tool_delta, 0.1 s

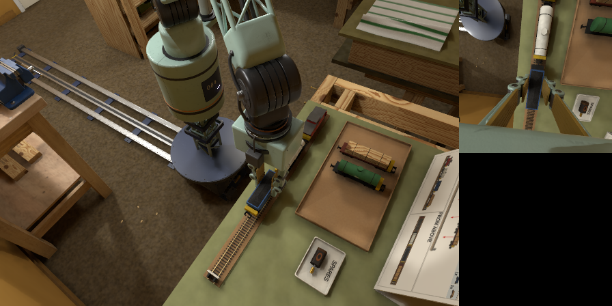R 24 693 372, 0 100 0, 82 0 -57, 34. Camera 760, -9 82 56, 99 11 0

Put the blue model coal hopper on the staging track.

R500500501500500500496
